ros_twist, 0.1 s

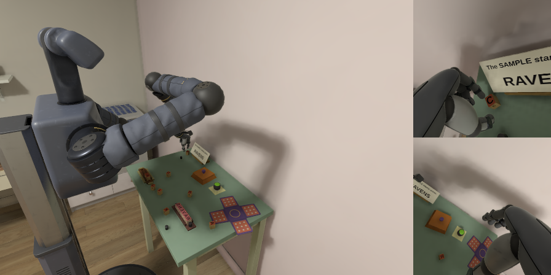R 438 57 417, 0 0 -100, 100 0 0, 96, tips 15 -12 123, 21 106 124, 4 106 125, -13 107 122, -28 104 102. L 645 409 57, -1 -1 -100, -85 -53 1, 18, tips 15 -24 124, 15 -70 125, 6 -44 74, -10 -40 66, -22 -39 59. Base. Camera 42 -777 795, 49 75 -44, 84 -54 2

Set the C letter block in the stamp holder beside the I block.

right_twist: {linear: {x: 0.000, y: 0.000, z: 0.000}, angular: {x: 0.00, y: 0.00, z: 0.00}}
right_gripper: {position: 0.096}
right_thumb: {thumb_x: 0.000, thumb_y: 0.000, thumb_z: 0.000}
right_index: {index_x: 0.000, index_y: 0.000, index_z: 0.000}
right_middle: {middle_x: 0.000, middle_y: 0.000, middle_z: 0.000}
right_ring: {ring_x: 0.000, ring_y: 0.000, ring_z: 0.000}
right_little: {little_x: 0.000, little_y: 0.000, little_z: 0.000}
left_twist: {linear: {x: 0.048, y: 0.014, z: 0.003}, angular: {x: -0.01, y: -0.02, z: 0.04}}
left_gripper: {position: 0.018}
left_thumb: {thumb_x: 0.000, thumb_y: 0.000, thumb_z: 0.000}
left_index: {index_x: 0.000, index_y: 0.000, index_z: 0.000}
left_middle: {middle_x: 0.000, middle_y: 0.000, middle_z: 0.000}
left_ring: {ring_x: 0.000, ring_y: 0.000, ring_z: 0.000}
left_little: {little_x: 0.000, little_y: 0.000, little_z: 0.000}
cmd_vel: {linear: {x: 0.000, y: 0.000}, angular: {z: 0.00}}
